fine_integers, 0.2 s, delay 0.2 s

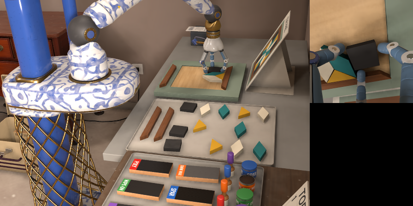R 457 431 840, 1 0 -100, 71 71 1, 67, tips 0 -42 146, 37 20 147, -36 20 147. Base. Camera 718 -1303 1594, -27 84 -46, 96 27 -7
45694,43104,83990,11978,28938,112,6714,0,-4168,14649,3665,2043,14671,-3570,2031,14675,0,0,0

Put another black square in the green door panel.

43746,43335,84896,16569,26654,47,4928,0,-3214,14652,2770,1614,14678,-2691,1528,14678,-2,-7,0
